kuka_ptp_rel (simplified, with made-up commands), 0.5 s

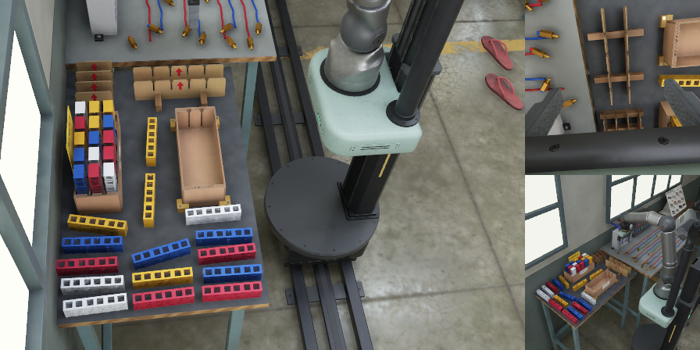R joints -30 8 -39 107 5 67 -11, 463 -44 1103, 0 0 -100, 0 100 0, 110. Torso joints 507. Base. Camera 560 1131 2093, -16 -56 -81, -98 15 9

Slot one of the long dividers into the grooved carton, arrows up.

PTP_REL {A1 -1.46, A2 3.82, A3 2.40, A4 2.79, A5 2.54, A6 -6.03, A7 2.51}
GRIP(64.6)
SET_base({forward 0.0, left 0.5, turn_left 0.00})
